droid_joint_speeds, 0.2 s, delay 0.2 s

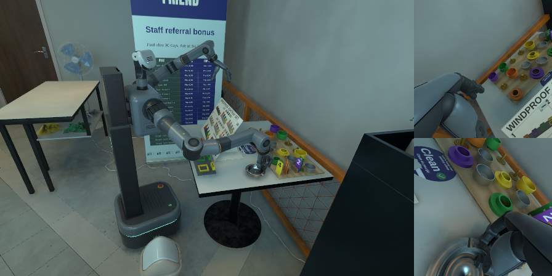R joints 15 71 -8 82 74 -70 -8, 551 -558 772, -20 -4 -98, 97 13 -20, 3, tips 16 36 123, 25 60 124, 6 52 123, -14 43 56. L joints 103 46 -55 72 -95 87 -155, 587 -12 1149, 0 0 -100, -91 41 0, 96, tips 17 13 122, 29 -106 123, 6 -107 125, -18 -107 121. Torso joints 508. Base. Camera -218 -1250 1484, 44 76 -48, 88 -48 5

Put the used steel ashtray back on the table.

[0.05, -0.02, -0.01, -0.04, 0.01, 0.00, -0.02, 0.82, 0.002, -0.044, 0.004, 0.003, 0.044, 0.002, 0.000, 0.054, 0.003, -0.001, -0.005, 0.018, 0.00, 0.00, 0.00, 0.01, 0.00, 0.00, 0.01, 0.00, 0.000, 0.000, 0.000, 0.000, 0.000, 0.000, 0.000, 0.000, 0.000, 0.000, 0.000, 0.000, 0.000, 0.000, 0.000, 0.00]
